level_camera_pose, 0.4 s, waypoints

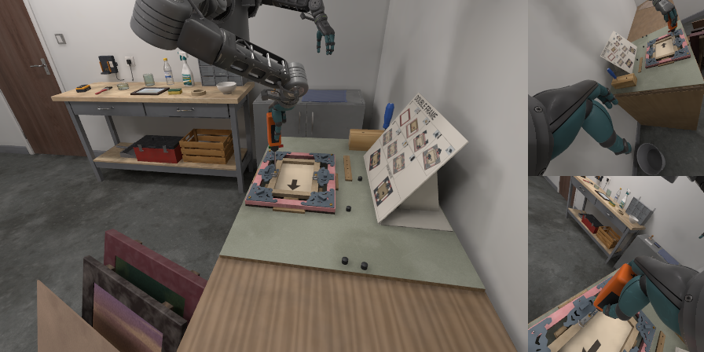R 23 361 876, -6 100 2, -23 -3 97, 36, tips 19 20 125, 24 71 126, 6 70 125, -10 44 56. L 294 196 1528, 1 100 0, -39 1 92, 80, tips 14 0 125, 23 -94 126, 6 -94 125, -10 -40 66. Base. Camera 1392, -2 52 86, 100 5 0
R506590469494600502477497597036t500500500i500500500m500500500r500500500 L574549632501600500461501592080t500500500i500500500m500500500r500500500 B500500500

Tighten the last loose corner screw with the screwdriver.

R506590469494600501477497597021t499535488i498482495m499485495r500499500 L574549632502600500462501592080t500499500r500500499
